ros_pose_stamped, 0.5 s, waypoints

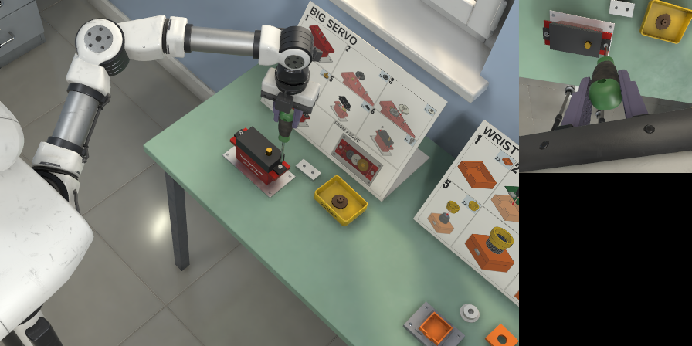R 789 -119 263, 1 0 -100, 33 -94 0, 31. Camera 7 -647 1494, 43 33 -84, 66 -75 5
pose: {position: {x: 0.7886, y: -0.1193, z: 0.2633}, orientation: {x: 0.986, y: 0.167, z: 0.007, w: 0.001}}
gripper: {position: 0.0311}

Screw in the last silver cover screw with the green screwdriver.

pose: {position: {x: 0.7866, y: -0.1176, z: 0.2610}, orientation: {x: 0.767, y: 0.642, z: 0.006, w: 0.001}}
gripper: {position: 0.0216}
